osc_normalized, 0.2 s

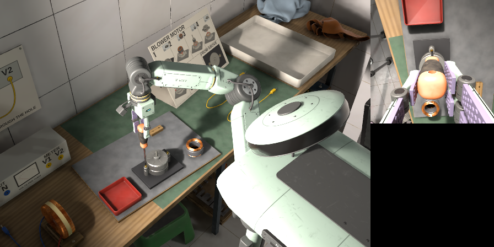R 630 109 1111, 1 1 -100, 100 -8 0, 31. Base. Camera -247 676 2148, 54 -47 -70, -65 -76 0

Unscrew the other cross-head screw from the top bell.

[-0.004, 0.008, -0.002, 0.002, 0.000, -0.697, 0.64, 0.000, 0.000, 0.000]
